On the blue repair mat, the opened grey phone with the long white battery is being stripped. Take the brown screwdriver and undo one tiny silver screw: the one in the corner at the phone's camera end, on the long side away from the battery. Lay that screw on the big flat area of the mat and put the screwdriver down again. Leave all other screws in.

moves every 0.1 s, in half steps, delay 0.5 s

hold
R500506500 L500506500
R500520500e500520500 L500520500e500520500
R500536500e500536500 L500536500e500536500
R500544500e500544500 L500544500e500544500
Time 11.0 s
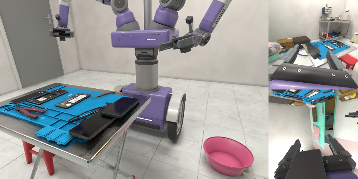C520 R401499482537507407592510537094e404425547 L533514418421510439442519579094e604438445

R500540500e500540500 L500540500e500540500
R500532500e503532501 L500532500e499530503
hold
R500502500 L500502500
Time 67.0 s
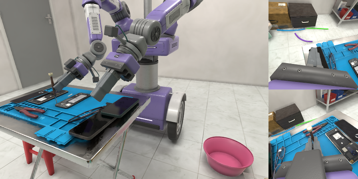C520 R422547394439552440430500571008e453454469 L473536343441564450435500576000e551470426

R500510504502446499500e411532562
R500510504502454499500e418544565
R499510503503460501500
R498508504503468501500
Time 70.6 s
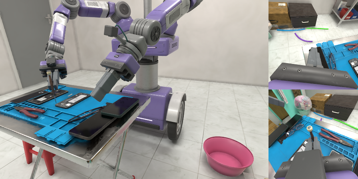C520 R420546394521553418403500475008e412465497 L473536343442564450435500576000e551470426

R498500501501516502500
R497500499501514502500
R497500499500514500500
R500500500500514500500
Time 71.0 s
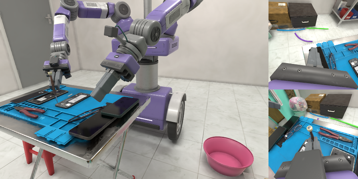C520 R421546394514553416401501485008e410466501 L473536343442564451435500576000e551470426

R500500500500516500500
R502500499500532500500
R502500499500548500500
R502498499501558502500
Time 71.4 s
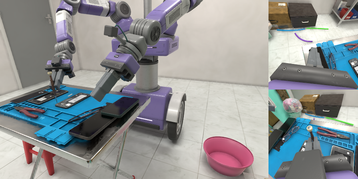C520 R421546394504553415400501496008e414460495 L473536343442564451435500576000e551470426

R500500500501566502500
R500502500501570502500e594502442
R502502499501576502500e583524451
R503502498500580500500
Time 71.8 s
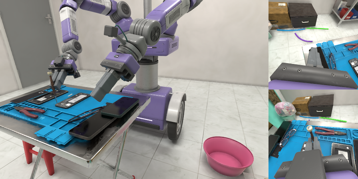C520 R421546394488553416401501515008e421455488 L473536343442564450435500576000e551470426

R506504499500576500500
R506504499500570500500
R504504500500560500500
R504504500499548498500
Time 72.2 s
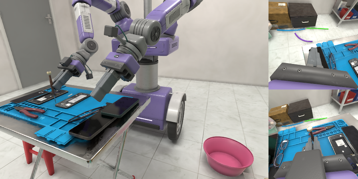C520 R421546394450553432420500559008e440451475 L473536343442564451435500576000e551470426

R503502501499534498500
R501500502500522500500
R500500500500510500500
R500502500
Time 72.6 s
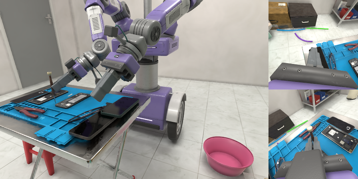C520 R421546394421553468462500593008e456462467 L473536343442564450435500576000e551470426

R499502498
R499504498
hold
hold
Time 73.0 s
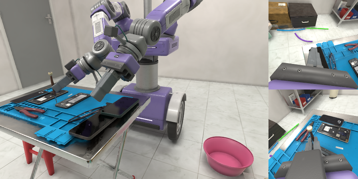C520 R422546394416553487484500599008e463475465 L473536343442564450435500576000e551470426

R501504502
R501508502
R501508502502498499500
R500508500502492499500
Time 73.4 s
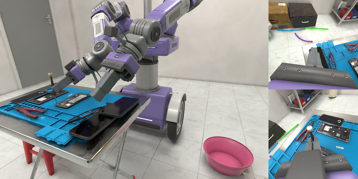C520 R422547394416553487485500599008e464476465 L473536343442564451435500576000e551470426

R501508502501484497500
R499508503501478497500
R499508503501470497500
R499508503502462499500
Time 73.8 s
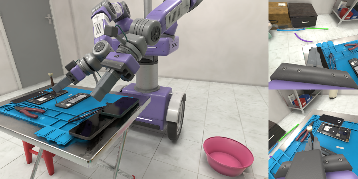C520 R422547394416553486484501599008e464477465 L473536343441564450435500576000e551470426

R499508505503454498500
R499508505503448498500
R499508505502442499500e451454522
R499506505502438499500e440462529
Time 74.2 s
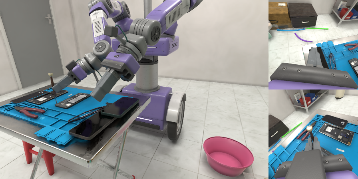C520 R422547394419553476472501596008e461470465 L473536343441564450435500576000e551470426

R499506505503438498500
R499506503503438498500
R499506503503438498500
R499506503502436499500
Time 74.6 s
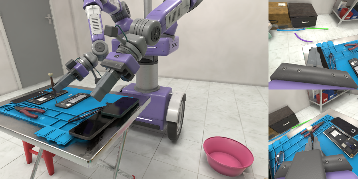C520 R422547394432552449440500580008e454458468 L473536343441564451436500576000e551470426

R499508503502436499500e400528566
R502508503502438499500e391550583
R499508503502450499500e412556578
R498508504502464499500e433564568
